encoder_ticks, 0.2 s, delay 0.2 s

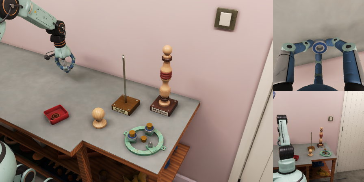R joints -7 34 85 -2 44 -31, 565 71 798, 10 1 -100, 78 63 8, 34, tips 0 -22 145, 23 14 146, -22 13 146. Torso joints 159. Base. Camera -357 -837 1496, 73 37 -57, 44 -90 -2
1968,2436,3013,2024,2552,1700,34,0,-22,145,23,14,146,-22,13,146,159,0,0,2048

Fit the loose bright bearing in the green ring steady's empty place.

2051,2265,3262,2054,2328,1641,19,0,7,129,-14,-8,119,15,-8,118,159,0,0,2048
